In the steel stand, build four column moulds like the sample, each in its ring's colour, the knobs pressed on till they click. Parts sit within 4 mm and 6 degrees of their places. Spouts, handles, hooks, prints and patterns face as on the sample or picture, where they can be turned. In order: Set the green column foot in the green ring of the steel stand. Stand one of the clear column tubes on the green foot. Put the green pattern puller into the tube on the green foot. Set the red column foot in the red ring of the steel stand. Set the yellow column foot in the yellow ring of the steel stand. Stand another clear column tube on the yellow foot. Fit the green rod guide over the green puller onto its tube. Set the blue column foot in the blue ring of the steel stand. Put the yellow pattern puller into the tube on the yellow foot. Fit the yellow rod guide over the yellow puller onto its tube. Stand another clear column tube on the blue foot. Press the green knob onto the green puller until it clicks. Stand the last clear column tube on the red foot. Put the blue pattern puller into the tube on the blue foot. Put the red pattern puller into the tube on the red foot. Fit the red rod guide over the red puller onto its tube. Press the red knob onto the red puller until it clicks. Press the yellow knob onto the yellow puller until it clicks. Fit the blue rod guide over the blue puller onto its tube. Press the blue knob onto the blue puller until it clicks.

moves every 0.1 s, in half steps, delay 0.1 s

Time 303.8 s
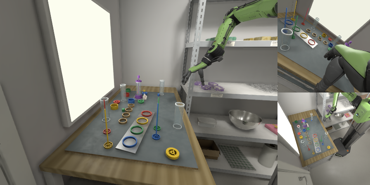C519 R589550448500600500401500516096t515488623i521606624m504606625r487607622e651449479

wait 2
Ri501500500r500489501
Ri502500500m501500500r500458494
Rm502500500r502436467
Rm502500500r503448447
Ri501500500r502476456
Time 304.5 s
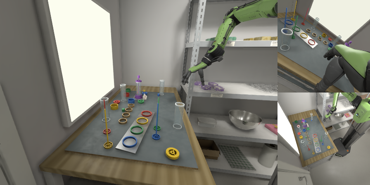C519 R589550448500600500401500516096t515488623i523605624m505606625r488551604e651449479

Rr501496478
Rr500499493
Rt500501500i500499500m500499500r500500495
R502498500499508506500t500509501i500488501m500491500r500501496
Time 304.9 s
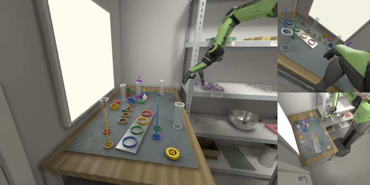C519 R589550448500600500401500516096t515488623i524605624m506606625r490539569e651449479

R508496502495520513500t500511501i500485501m500488500
R509498506494528519500t500515501i500487500m500488500
R504500511496532520500t500512500i500496500m500488500
R498502512499532516500t500506500i500495500m500495500
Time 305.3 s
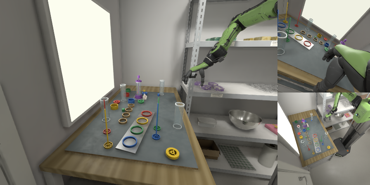C519 R589550449489599498406491532075t515501624i524590625m506594625r490540566e671466477

R491504514501534515500t500504500m500495500
R486508520502536511500t500505500i500498500m500499500
R485508523503536507500t500511500i500497500m500496500r500500498
R480504537505536503500t500503500m500498500r500500499
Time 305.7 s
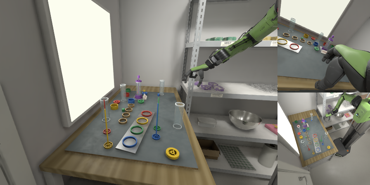C519 R587551453480598502418482555064t515508624i524587625m506588625r490540566e683490465

R475500554508536502500t500497500i500499500r500500501
R469492569508536500500i500501500
R465482579510534500500r500500501
R460476577508534500500
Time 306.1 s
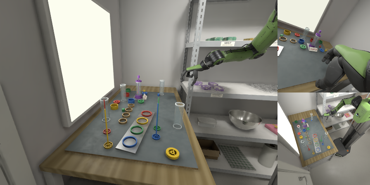C519 R582551466481597513436478574062t515508624i524585625m506586625r490540566e678503459

R454476566504536499500
R448478553496536499500
R446476546492536498500
R450468555493536496500
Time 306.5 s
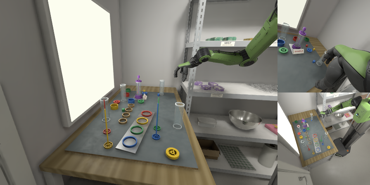C519 R571546479486598517458479588063t515508624i524586625m506586625r490540566e660514453

R460458574495534493500
R471448580496534491500
R478438577493534493500
R487450554495524497500
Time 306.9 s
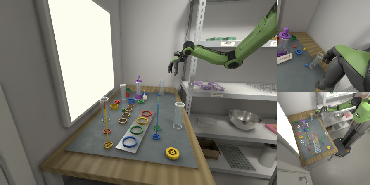C519 R563537494496599514482486597063t515508624i524586625m506586625r490540566e639511454

R495474524498510500500
R503492505
hold
hold
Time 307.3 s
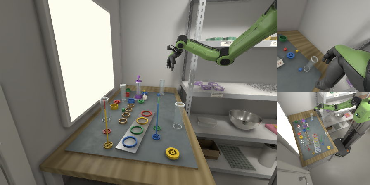C519 R562532499498599512490488599063t515508624i524586625m506586625r490540566e636509455

R500500500500500500500
B501500502
R500500500 B510500512
B524501529
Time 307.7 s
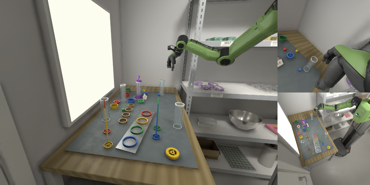C519 R561532499498599512489488599063t515508624i524586625m506586625r490540566e633509455

R492502498 B537502546
R482506496 B545502556
B548502558
B544502554
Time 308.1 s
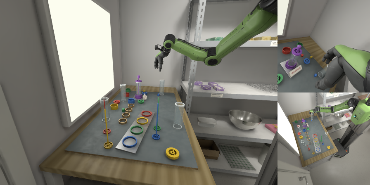C519 R523533484496599511475488596063t515508624i524586625m506586625r490540566e598509450

B535502544
R510494500 B521501526
hold
R511496504
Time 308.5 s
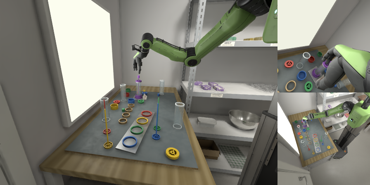C519 R495533468496599511464488593063t515508624i524586625m506586625r490540566e579509445

hold
hold
R493502496
hold
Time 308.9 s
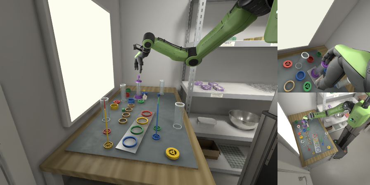C519 R498532469495599511465488593063t515508624i524586625m506586625r490540566e580509445

hold
hold
hold
hold
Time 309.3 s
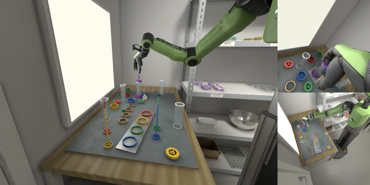C519 R498532469495599511465488593063t515508624i524586625m506586625r490540566e580509445

R498502498
R500508500e500508500
R500518500e500518500
R500528500e498530500
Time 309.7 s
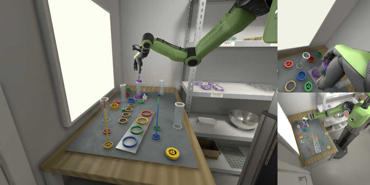C519 R497534469495599511465488593063t515508624i524586625m506586625r490540566e580511445

R500536500e500538500
R500546500e502542500
R500550500e502544498
R500548498e500544498
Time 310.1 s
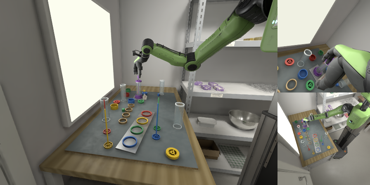C519 R497543469495599511465488593063t515508624i524586625m506586625r490540566e580520445

R500542498e500542500
R500540500e500542500
R498540500e500542500
R498542500e498542500
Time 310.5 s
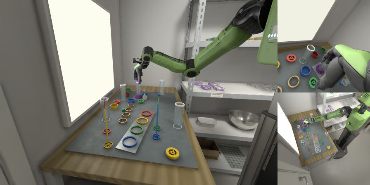C519 R498553469495599511465488593063t515508624i524586625m506586625r490540566e580530445

R500542498e500542500
R500542498e500542500
R500542500e500542500
R500542500e500542500
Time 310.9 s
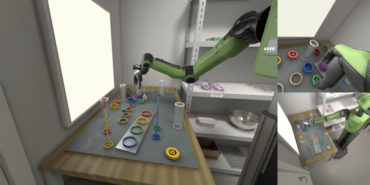C519 R497562469495599511465488593063t515508624i524586625m506586625r490540566e580539445

R500542500e500542500
R500544500e500542500
R500542500e500542500
R500542498e500542500
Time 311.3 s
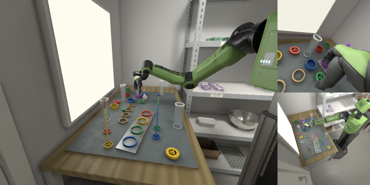C519 R497572469495599511465488593063t515508624i524586625m506586625r490540566e580549445

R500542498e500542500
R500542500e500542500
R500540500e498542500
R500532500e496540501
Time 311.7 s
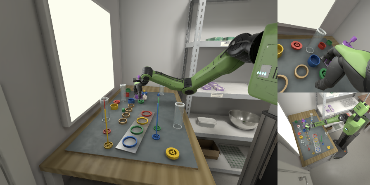C519 R498581469495599511465488593063t515508624i524586625m506586625r490540566e580558445

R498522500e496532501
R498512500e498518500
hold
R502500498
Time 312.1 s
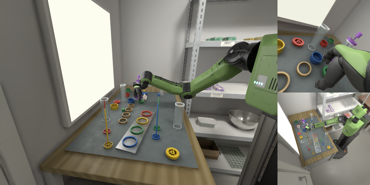C519 R497585469495599511465488593063t515508624i524586625m506586625r490540566e580563445

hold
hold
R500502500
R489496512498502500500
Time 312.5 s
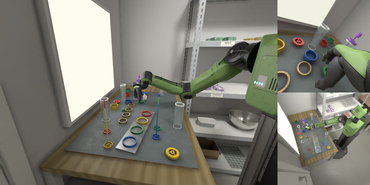C519 R497585469495599511465488593063t515508624i524586625m506586625r490540566e580562445

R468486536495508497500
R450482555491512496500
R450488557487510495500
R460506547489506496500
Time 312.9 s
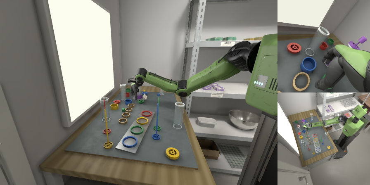C519 R488582479499600505471495596063t515508624i524586625m506586625r490540566e568556443

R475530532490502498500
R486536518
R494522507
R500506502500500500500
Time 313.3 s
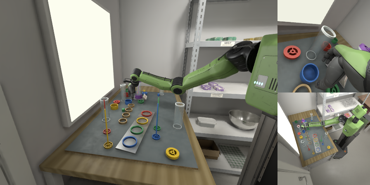C519 R485588483500600500472500596063t515508624i524586625m506586625r490540566e563553441

hold
hold
R502458500501510506500
R504418503500520512500
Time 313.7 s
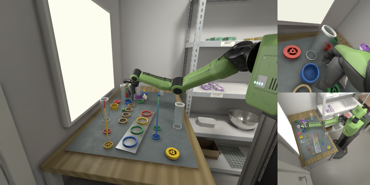C519 R485585483499600500475500597063t515508624i524586625m506586625r490540566e563552442

R503402505499524516500
R505404505500522518500
R507406507500522518500
R507406507500522520500
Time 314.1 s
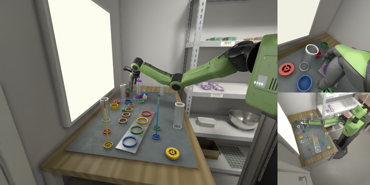C519 R485564485485599501492498600063t515508624i524586625m506586625r490540566e562546445

R507406506501522523500
R507408506501520525500
R507408507503518527500
R507408507503516527500
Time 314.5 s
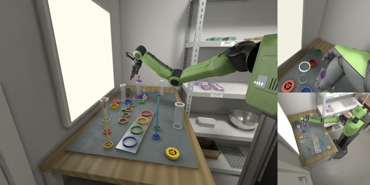C519 R486543487467594506508497600063t515508624i524586625m506586625r490540566e561540449

R507406506501514527500
R505414505501512525500
R504448503501506516500
R502484502
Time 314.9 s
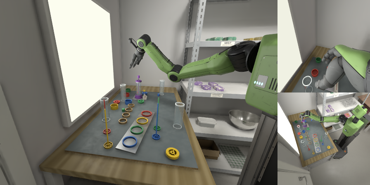C519 R487526488452587510517498598063t515508624i524586625m506586625r490540566e560534451

hold
R500500500500500500500
hold
B500500504
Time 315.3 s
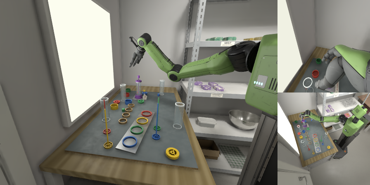C519 R487525488452587510518498598063t515508624i524586625m506586625r490540566e560534451

B499500512
B498500523
R498502498 B497500532
R499500496 B497500540
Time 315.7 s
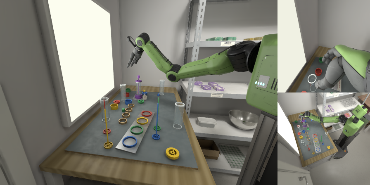C519 R479525479451587507512498599063t515508624i524586625m506586625r490540566e555534447

B496500548
R498500498 B496500555
B495500561
B494500566
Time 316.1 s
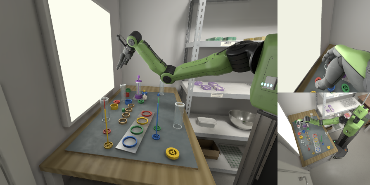C519 R462526453451587499496498600063t515508624i524586625m506586625r490540566e542534433

B494500572
R500498498 B494500577
B493500580
B492500582
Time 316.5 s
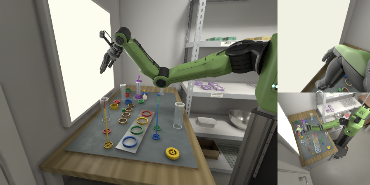C519 R446526412452587488473498596063t515508624i524586625m506586625r490540566e529534410

R502498498500500500500 B492500584
B493500584
R500500498 B493500584
B493500581
